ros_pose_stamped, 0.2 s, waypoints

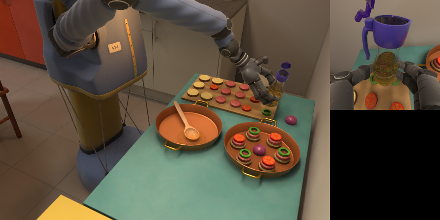R 863 139 105, 67 32 -66, 24 -95 -22, 51, tips 0 -37 176, 15 36 178, -15 37 178. Base. Camera 1136 -894 729, -51 63 -59, 78 62 0
pose: {position: {x: 0.8631, y: 0.1393, z: 0.1046}, orientation: {x: -0.910, y: -0.067, z: -0.382, w: 0.149}}
gripper: {position: 0.0511}
thumb: {thumb_x: 0.0000, thumb_y: -0.0370, thumb_z: 0.1761}
index: {index_x: 0.0152, index_y: 0.0362, index_z: 0.1778}
middle: {middle_x: -0.0152, middle_y: 0.0370, middle_z: 0.1779}
base: {forward: 0.0000, left: 0.0000, turn_left: 0.000}

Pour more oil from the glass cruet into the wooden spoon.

pose: {position: {x: 0.8292, y: 0.1050, z: 0.1081}, orientation: {x: -0.913, y: -0.074, z: -0.349, w: 0.200}}
gripper: {position: 0.0363}
thumb: {thumb_x: 0.0000, thumb_y: -0.0142, thumb_z: 0.1692}
index: {index_x: 0.0152, index_y: 0.0185, index_z: 0.1738}
middle: {middle_x: -0.0152, middle_y: 0.0182, middle_z: 0.1731}
base: {forward: 0.0000, left: 0.0000, turn_left: -0.001}
